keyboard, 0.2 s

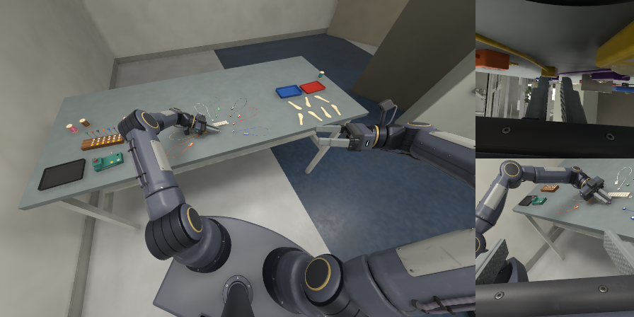R 266 378 345, -93 23 27, 35 42 84, 110. L -121 655 633, 88 47 5, -5 0 100, 13. Camera 1520, 0 83 56, 100 0 0

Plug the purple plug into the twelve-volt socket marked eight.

L> x3
